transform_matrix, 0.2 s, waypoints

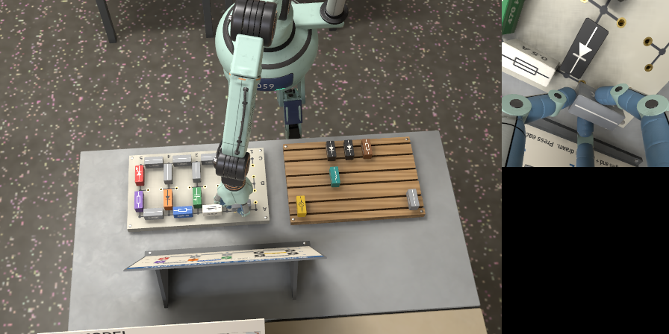R 494 -133 850, -1 1 -100, -1 100 1, 23, tips 0 -19 145, 18 10 145, -17 10 145. Base. Camera 1230 -128 2478, -46 2 -89, 7 100 -1
matrix: -1.000 -0.010 -0.012 0.494 -0.010 1.000 0.006 -0.133 0.012 0.006 -1.000 0.850; gripper: 0.023; thumb: 0.000 -0.019 0.145; index: 0.018 0.010 0.145; middle: -0.017 0.010 0.145
base: 0.000 0.000 0.000

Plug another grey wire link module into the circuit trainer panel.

matrix: -1.000 -0.013 -0.011 0.494 -0.013 1.000 0.006 -0.131 0.011 0.006 -1.000 0.841; gripper: 0.007; thumb: 0.000 -0.002 0.137; index: -0.006 -0.002 0.130; middle: 0.008 -0.003 0.130
